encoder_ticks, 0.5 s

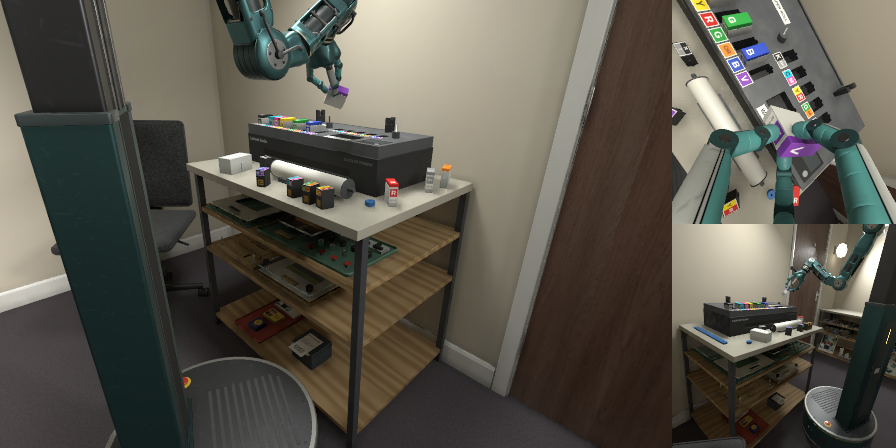R joints -28 15 110 49 -106 70, 430 309 1075, 40 45 -80, 82 -57 9, 20, tips 0 -14 151, 17 10 152, -18 10 151. Torso joints 830. Base. Camera 31 -715 1107, 35 85 -38, 93 -38 2
1734,2217,3303,2610,844,2841,20,0,-14,151,17,10,152,-18,10,151,830,0,0,2048

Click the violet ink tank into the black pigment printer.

1524,2355,3070,2297,798,2594,4,-1,-9,148,-8,4,139,5,7,140,830,0,0,2048
